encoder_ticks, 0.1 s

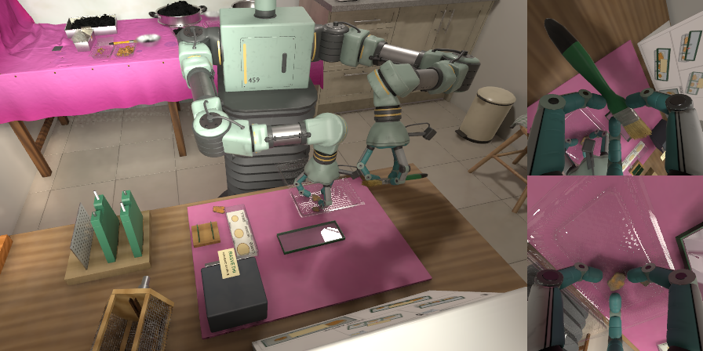R joints 77 -3 -86 88 -141 115 -75, 430 110 15, 1 0 -100, 60 -80 1, 38, tips 0 -27 133, 23 13 133, -23 14 133. L joints 89 52 -80 123 -150 108 44, 528 244 155, 51 3 -86, 85 14 51, 31, tips 0 25 132, 19 -11 132, -20 -13 132. Torso joints 295. Base. Camera 1051 -126 688, -73 9 -67, 12 99 1
2929,2017,1064,3051,440,3353,1194,38,0,-27,133,23,13,133,-23,14,133,3064,2639,1133,3451,344,3281,2545,31,0,25,132,19,-11,132,-20,-13,132,295,0,0,2048

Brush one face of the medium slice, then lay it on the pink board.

2923,2016,1060,3047,438,3345,1194,38,0,-27,133,24,13,132,-23,14,133,3064,2639,1133,3450,345,3281,2545,16,0,18,128,20,-8,131,-19,-7,130,295,0,0,2048
